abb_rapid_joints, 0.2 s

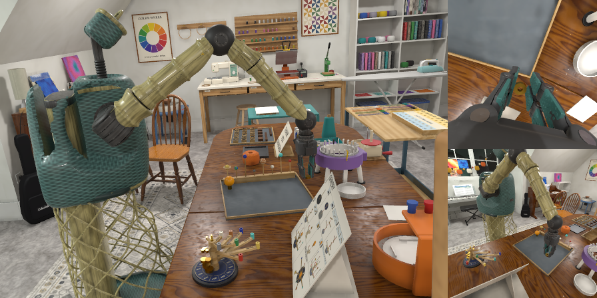R joints 127 4 -7 88 5 -39 -90, 835 -324 933, 1 0 -100, 98 -19 1, 25. Torso joints 678. Base. Camera 132 -1646 1560, 24 92 -32, 96 -27 -8
MoveAbsJ [127.1,3.9,-7.0,87.8,5.0,-38.8,-90.3], vmax, fine, tool0;
g_MoveTo 24.7;
Set_torso [677.7];
Set_base [0.0,0.0,0.0];

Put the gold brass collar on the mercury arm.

MoveAbsJ [132.0,4.1,-7.4,89.7,4.0,-42.0,-90.2], vmax, fine, tool0;
g_MoveTo 0.0;
Set_base [0.0,0.1,0.0];
